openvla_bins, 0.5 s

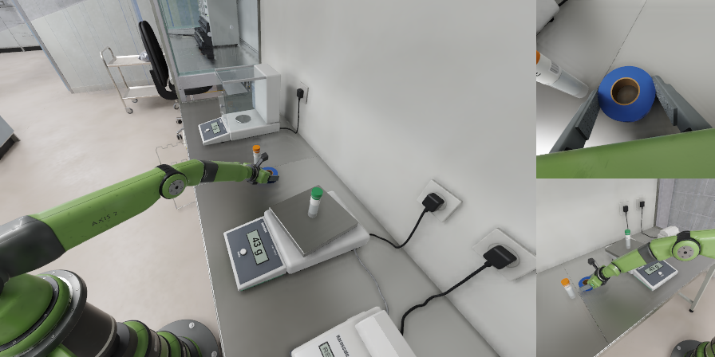R 1 -21 969, 46 1 89, 81 40 -43, 82. Camera 669, 0 -73 -69

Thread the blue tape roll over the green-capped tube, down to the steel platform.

135 112 86 128 133 132 181
